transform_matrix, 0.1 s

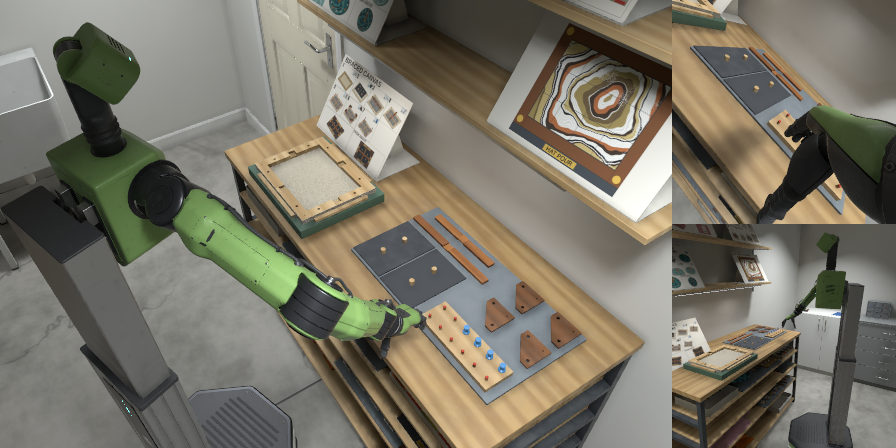R 348 -487 123, 0 0 -100, 100 0 0, 96, tips 15 -12 123, 21 106 124, 4 106 125, -13 107 122. Base. Camera -316 -947 1294, 52 50 -70, 65 -76 -6
matrix: 0.000 1.000 0.000 0.348 1.000 0.000 0.000 -0.487 0.000 0.000 -1.000 0.123; gripper: 0.096; thumb: 0.015 -0.012 0.123; index: 0.021 0.106 0.124; middle: 0.004 0.106 0.125; ring: -0.013 0.107 0.122
base: 0.000 0.000 0.000

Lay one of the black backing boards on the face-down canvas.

stay
